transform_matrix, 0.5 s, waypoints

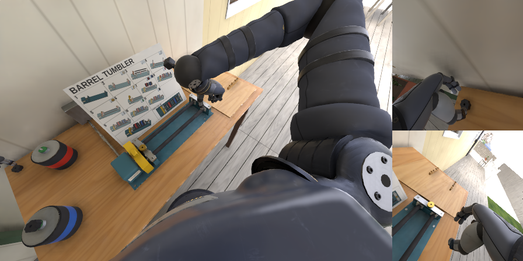R 427 -226 1016, 0 0 -100, 38 -92 0, 42, tips 15 18 124, 23 75 125, 6 75 125, -10 40 66, -22 39 60. L 582 593 891, 0 0 -100, -40 -92 0, 42, tips 15 -18 124, 24 -75 125, 6 -75 125, -10 -40 66, -22 -39 59. Base. Camera 112 -29 1404, 47 -22 -85, -43 -90 0
right matrix: 0.924 0.382 -0.004 0.427 0.382 -0.924 0.002 -0.226 -0.003 -0.003 -1.000 1.016; gripper: 0.042; thumb: 0.015 0.018 0.124; index: 0.023 0.075 0.125; middle: 0.006 0.075 0.125; ring: -0.010 0.040 0.066; little: -0.022 0.039 0.060
left matrix: 0.917 -0.398 0.001 0.582 -0.398 -0.917 0.000 0.593 0.001 -0.001 -1.000 0.891; gripper: 0.042; thumb: 0.015 -0.018 0.124; index: 0.024 -0.075 0.125; middle: 0.006 -0.075 0.125; ring: -0.010 -0.040 0.066; little: -0.022 -0.039 0.059
base: 0.000 0.000 0.000

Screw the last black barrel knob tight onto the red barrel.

right thumb: 0.015 0.019 0.124; index: 0.023 0.076 0.126; ring: -0.010 0.040 0.065; little: -0.021 0.039 0.059
left matrix: 0.921 -0.390 0.001 0.573 -0.390 -0.921 0.000 0.591 0.001 -0.001 -1.000 0.854; index: 0.023 -0.075 0.125; little: -0.021 -0.039 0.059
